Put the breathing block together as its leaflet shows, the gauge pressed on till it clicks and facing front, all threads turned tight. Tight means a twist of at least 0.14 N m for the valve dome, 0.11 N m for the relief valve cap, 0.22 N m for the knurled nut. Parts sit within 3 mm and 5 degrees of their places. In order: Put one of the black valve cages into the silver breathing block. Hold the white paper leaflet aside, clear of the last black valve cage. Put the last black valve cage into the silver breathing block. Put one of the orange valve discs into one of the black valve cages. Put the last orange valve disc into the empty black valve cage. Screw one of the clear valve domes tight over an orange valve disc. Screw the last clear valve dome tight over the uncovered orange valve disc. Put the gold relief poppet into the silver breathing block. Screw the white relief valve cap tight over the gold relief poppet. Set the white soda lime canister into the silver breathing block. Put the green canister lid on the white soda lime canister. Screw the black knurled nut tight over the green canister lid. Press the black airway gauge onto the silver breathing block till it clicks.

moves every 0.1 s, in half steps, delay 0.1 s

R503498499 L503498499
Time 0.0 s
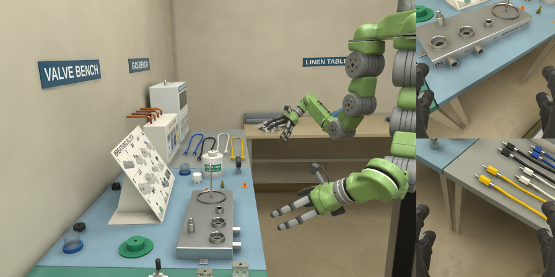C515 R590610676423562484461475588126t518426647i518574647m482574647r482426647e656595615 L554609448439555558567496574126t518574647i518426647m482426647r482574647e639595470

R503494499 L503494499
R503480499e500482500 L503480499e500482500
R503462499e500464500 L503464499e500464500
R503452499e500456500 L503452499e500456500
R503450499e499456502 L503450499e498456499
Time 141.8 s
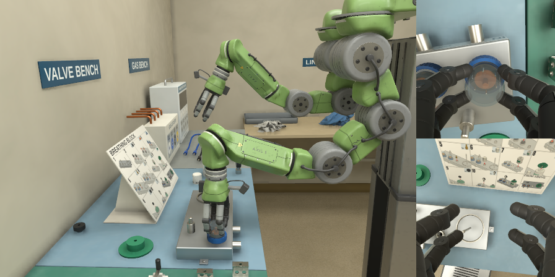C515 R492557541452588498496500600058t518463646i518537646m482537647r482463647e582550544 L502623453499600500464500407028t519521647i518477647m482475646r482522646e578577450

L501500498500612500500i503521493m503522492r503481493
L501500498499612502500i503520493m503521492r503481493
L501500498499610502500i503520493m503521492r503481493
L501500498499610502500i503520493m503521493r503481493
L501500498500610500500i503520493m503521493r503481493
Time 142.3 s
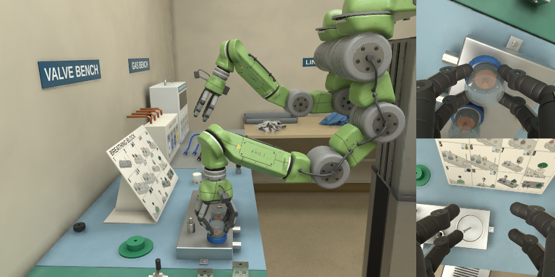C515 R492557541452588498496500600058t518463646i518537646m482537647r482463647e582550544 L502624453499600501401500485028t519521647i518477647m482475646r482522646e577580450

L501500498498606499500i503520493m503521493r503481493
L501500498500570500500i503520493m503521493r503481493
L501500498500526500500i503520493m503521493r503481493
Li503520493m503521493r503481493e493526500
Li503520493m503521493r503481493e493528500
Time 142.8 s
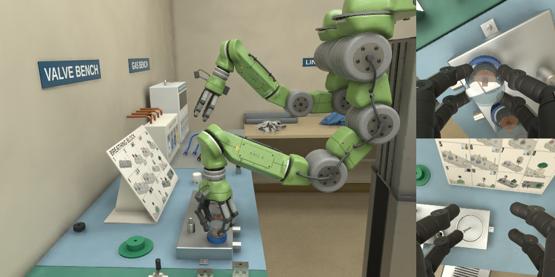C515 R492557541452588498496500600058t518463646i518537646m482537647r482463647e582550544 L502624454500600500416500555028t519521647i518477647m482475646r482522646e576582450

Li503520493m503521493r503481493
Li503520493m503521493r503481493
Lt499488496i502517495m502517495r502484495
Lt500495498i501506498m501507498r501494498
Lt500501500i500499500m500499500r500501500
Lt500501500i500499500m500499500r500501500
Lt500501500i500498500m500498500r500501500
Lt500502500i500498500m500498500r500502500
Lt500506500i500495500m500495500r500504500
Lt500511500i500492500m500491500r500510500
L503498499t500508500m500493500r500511500
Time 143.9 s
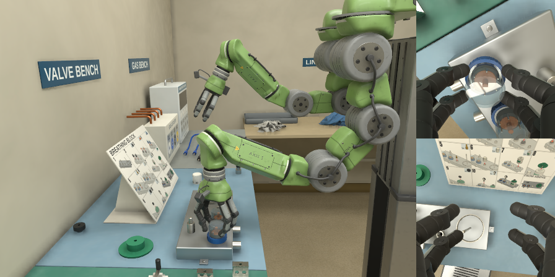C515 R492557541452588498496500600058t518463646i518537646m482537647r482463647e582550544 L502624453500600500416500554039t519527647i518472647m482470647r482527646e576582450

Lm500497500r500505500
L502498501500498500500m500501500
L502498501500474500500
L502498501499446502500r500499500
L503498499499418502500t500499500
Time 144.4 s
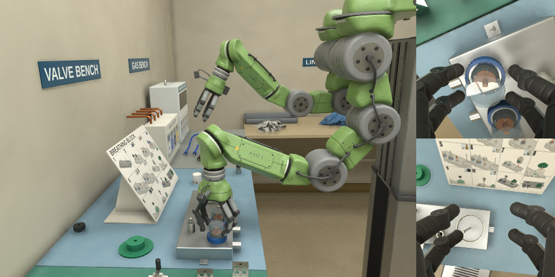C515 R492557541452588498496500600058t518463646i518537646m482537647r482463647e582550544 L502624453500600500409500542050t519534647i518467647m482466647r482534647e576582450

L504498501502396501500
L504498501502386501500
L503498502500388500500
L502498501500388500500
L503498499500386500500
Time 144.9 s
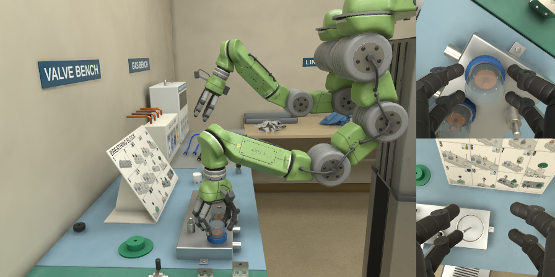C515 R492557541452588498496500600058t518463646i518537646m482537647r482463647e582550544 L502623453500600500415500447050t519533647i518467647m482467647r482533647e577578450

L503498499502386501500
L502498501502386501500e502490501
L502498501500386500500
L502498501500386500500
L503498499502386501500
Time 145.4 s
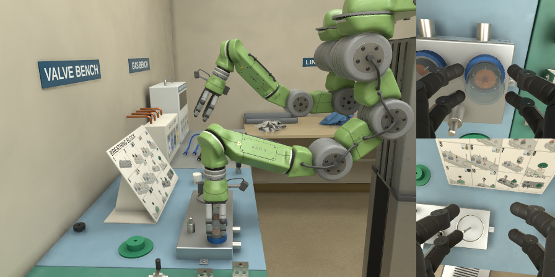C515 R492557541452588498496500600058t518463646i518537646m482537647r482463647e582550544 L502623453499600500517500402050t519533647i518467647m482467647r482533647e578573450

L503498499502386501500
L502498501500386500500
L502498501500388500500
L504500501502388501500
L503500499502390501500e500490500
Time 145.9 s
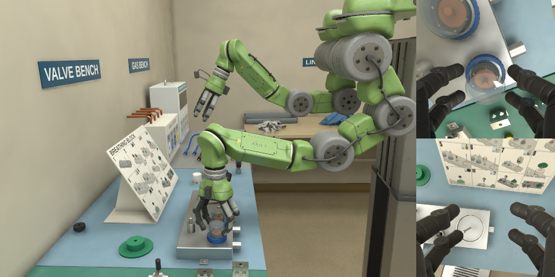C515 R492557541452588498496500600058t518463646i518537646m482537647r482463647e582550544 L502623453499600500591500459050t519533647i518467647m482467647r482533647e579569450

L502498501502430501500
L500498500500474500500
hold
hold
Lt500497500i500503500m500502500r500498500
